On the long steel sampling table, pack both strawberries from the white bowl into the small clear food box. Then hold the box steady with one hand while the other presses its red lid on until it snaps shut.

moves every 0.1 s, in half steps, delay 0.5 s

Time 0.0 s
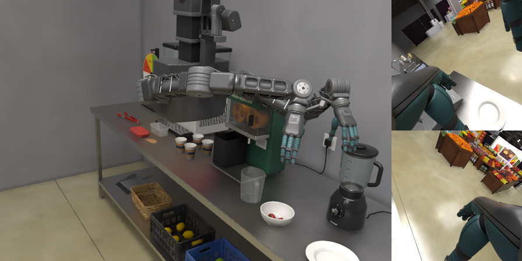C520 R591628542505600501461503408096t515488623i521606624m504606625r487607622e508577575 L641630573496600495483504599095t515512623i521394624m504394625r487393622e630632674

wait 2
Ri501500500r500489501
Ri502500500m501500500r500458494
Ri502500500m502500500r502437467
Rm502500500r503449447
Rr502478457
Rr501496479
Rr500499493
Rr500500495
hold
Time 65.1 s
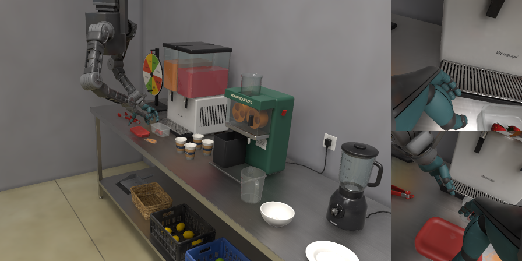C520 R408721869487597519584500555096t515478618i521613621m504616620r488615617e353628780 L432724906537573442442469424039t515481624i524425626m506426625r490459566e348636972

R507522504m500501500
R505520503
R503520502
R503520502
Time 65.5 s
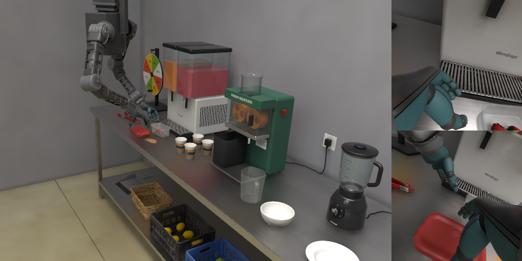C520 R409727870491598515583500556096t515481619i521608622m504610623r488612619e352631784 L432724906537573442442469424039t515481624i524425626m506426625r490459566e348636972

R503520502
R502516501
hold
hold
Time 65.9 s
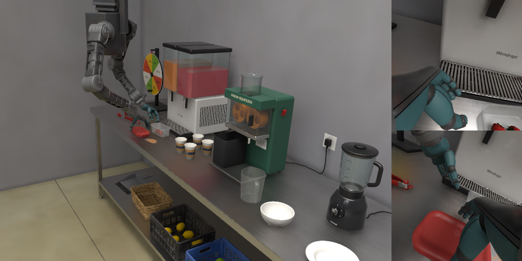C520 R410731871491598515583500556096t515483620i521611621m504611623r488612619e353633787 L432724906537573442442469424039t515481624i524425626m506426625r490459566e348636972

R500500500t500504502i500495503m500494502r500494503
Rt500511504i500489504m500487502r500488503
Ri500487504m500488502r500489502
Rt500508502i500490502
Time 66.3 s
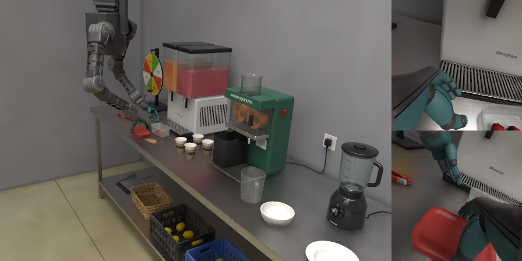C520 R411735871490598515583500556096t515483620i521611621m504611623r488612619e354635790 L432724906537573442442469424039t515481624i524425626m506426625r490459566e348636972

Rt500496499i500498501m500499501r500494500
Rt500501500i500497501m500499500
R500498500t500506501i500496501m500498500r500499500
R500482500m500498500
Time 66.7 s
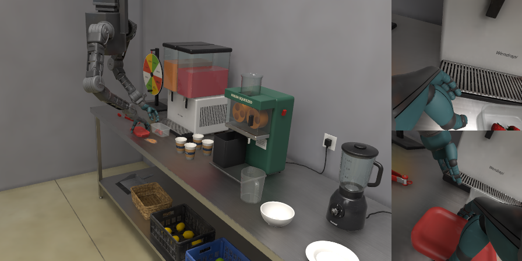C520 R411735871491598515583500556096t515489623i521603625m504602625r488603622e354635790 L432724906537573442442469424039t515481624i524425626m506426625r490459566e348636972

R498466499t499513504i500492500m500492500
R498458496e500486474
R498456496t499511503e501484472
R499460497t500512503m500494500r500498500e499486478
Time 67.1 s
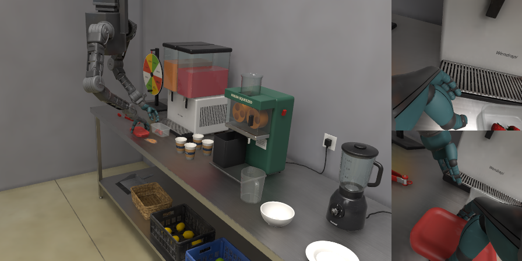C520 R411735871491598515583500556096t515487622i521600626m504600625r488598621e354635790 L432724906537573442442469424039t515481624i524425626m506426625r490459566e348636972

R498470499e497490486
R500484500e500494493
R500494500
hold
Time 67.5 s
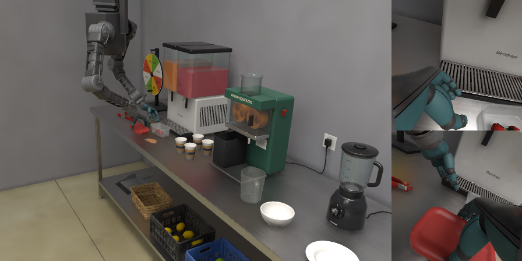C520 R410728871491598515583499556095t515487623i521598625m504598625r488599621e353633786 L432724906537573442442469424039t515481624i524425626m506426625r490459566e348636972

hold
R512472503
R530448505
R562454506497496501500
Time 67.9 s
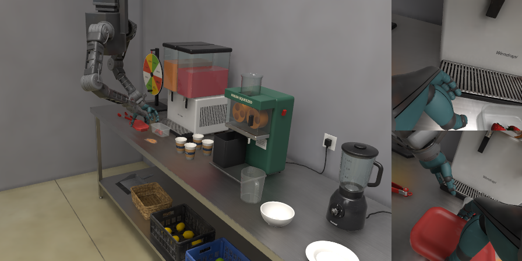C520 R410722870491598515583500556095t515487623i521598625m504598625r488598621e353630783 L432724906537573442442469424039t515481624i524425626m506426625r490459566e348636972

R586476509497494501500
R605490513498492499500
R603498512497492498500
R592504510497492498500
R576510510
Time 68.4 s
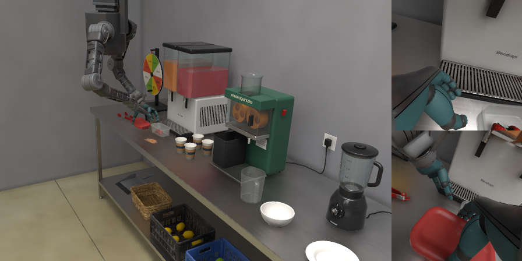C520 R412718871491598515583499556095t515487623i521598625m504598625r488598621e355629781 L432724906537573442442469424039t515481624i524425626m506426625r490459566e348636972

R555518506500498500500
R539520505
R520514503e521498511
hold
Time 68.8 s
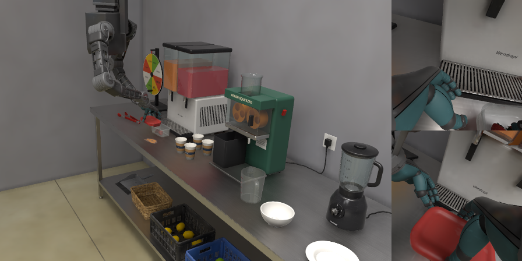C520 R433714873490599512580500560095t515487623i521598625m504598625r488598621e372629784 L432724906537573442442469424039t515481624i524425626m506426625r490459566e348636972

hold
hold
hold
hold
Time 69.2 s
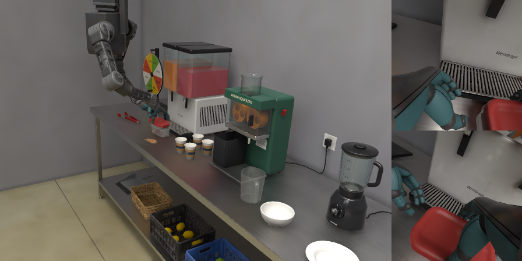C520 R446717875490599511579501562095t515487623i521598625m504598625r488598621e383629790 L432724906537573443442469424039t515481624i524425626m506426625r490459566e348636972

R506508499499500509500
R510516499497500517500
R512518500497500512500
R502518501
R497514501
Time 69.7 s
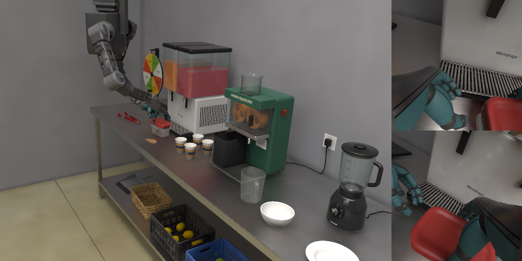C520 R447717875490599512579500562095t515487623i521598625m504598625r488598621e384628790 L432724906537573442442469424039t515481624i524425626m506426625r490459566e348636972

R499506502
R496502500
hold
R496502500500500496500
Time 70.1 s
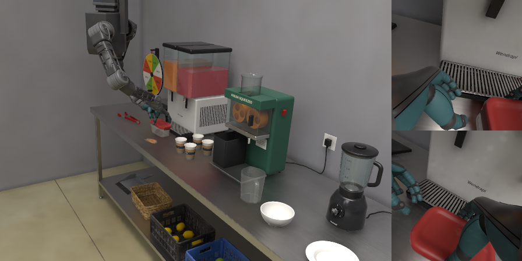C520 R448719875483598510578507562095t515487623i521598625m504598625r488598621e390627792 L432724906537573442442469424039t515481624i524425626m506426625r490459566e348636972

R497504501501498491500
R496506500502500489500
R497506501502500489500
hold
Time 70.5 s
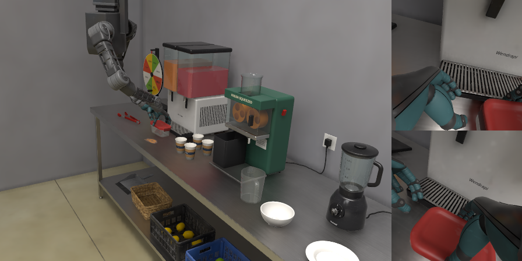C520 R448722875483598510578508562095t515487623i521598625m504598625r488598621e389628793 L432724906537573442442469424039t515481624i524425626m506426625r490459566e348636972

R502502501
hold
hold
hold
